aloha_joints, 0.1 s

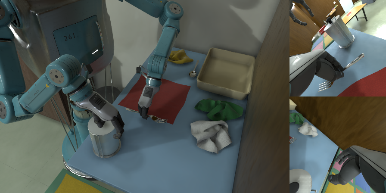R joints 41 21 -22 113 28 -100 18, 511 -171 1033, 0 0 -100, 96 26 0, 49, tips 15 15 124, 21 79 125, 4 79 125. L joints 66 36 -93 97 63 -36 0, 439 61 854, 0 -1 -100, -41 91 -1, 2, tips 15 -37 124, 22 -53 126, 5 -54 126. Torso joints 366. Base. Camera 889 -395 1582, -50 51 -70, 71 70 0
[1.148, 0.627, -1.624, 1.698, 1.104, -0.636, -0.001, 0.02, 0.015, -0.037, 0.124, 0.022, -0.053, 0.126, 0.005, -0.054, 0.126, 0.707, 0.363, -0.387, 1.976, 0.487, -1.738, 0.314, 0.51, 0.015, 0.015, 0.124, 0.021, 0.079, 0.125, 0.004, 0.079, 0.125, 0.366, 0.000, 0.000, 0.000]

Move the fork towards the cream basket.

[1.154, 0.638, -1.616, 1.718, 1.093, -0.652, 0.026, 0.00, 0.018, -0.055, 0.117, 0.020, -0.040, 0.120, 0.005, -0.047, 0.123, 0.707, 0.363, -0.388, 1.977, 0.486, -1.738, 0.314, 0.51, 0.016, 0.015, 0.124, 0.021, 0.079, 0.125, 0.004, 0.079, 0.125, 0.366, 0.000, 0.000, 0.000]
